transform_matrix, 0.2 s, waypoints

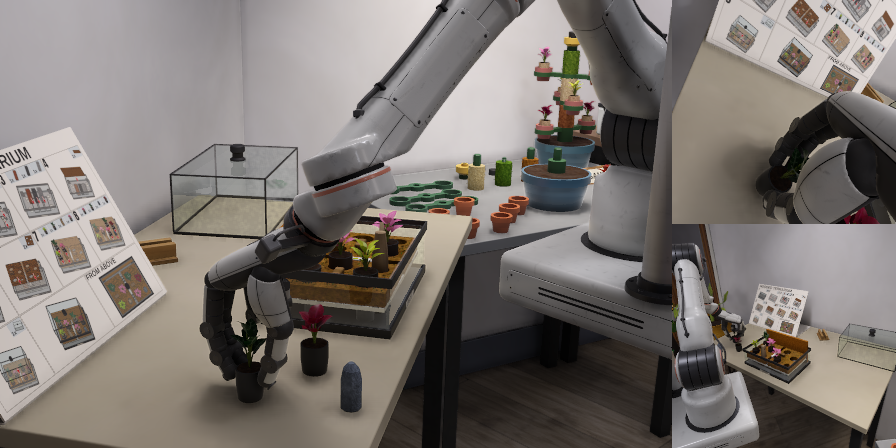R 216 622 44, 0 -1 -100, 99 17 0, 28, tips 21 41 176, 34 90 178, 9 90 177, -14 57 84, -30 58 76. Base. Camera -567 1185 526, 71 -64 -30, -67 -74 0
matrix: -0.171 0.985 0.002 0.216 0.985 0.171 -0.006 0.622 -0.006 0.001 -1.000 0.044; gripper: 0.028; thumb: 0.021 0.041 0.176; index: 0.034 0.090 0.178; middle: 0.009 0.090 0.177; ring: -0.014 0.057 0.084; little: -0.030 0.058 0.076
base: 0.000 0.000 0.000

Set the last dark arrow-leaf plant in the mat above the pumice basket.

matrix: -0.153 0.988 0.002 0.216 0.988 0.153 -0.006 0.621 -0.006 0.001 -1.000 0.066; gripper: 0.013; thumb: 0.022 0.048 0.175; index: 0.033 0.087 0.177; middle: 0.009 0.089 0.177; ring: -0.014 0.058 0.082; little: -0.030 0.058 0.074
